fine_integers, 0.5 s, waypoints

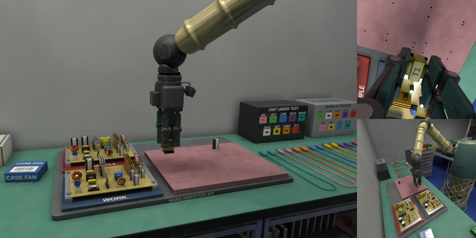R 785 -165 123, 0 0 -100, -97 25 0, 27. Camera 144 251 359, 80 -56 -23, -57 -82 3
78484,-16506,12338,-19292,24779,1,2742

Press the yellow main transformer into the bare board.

83460,-4138,12819,-19314,24799,16,1401
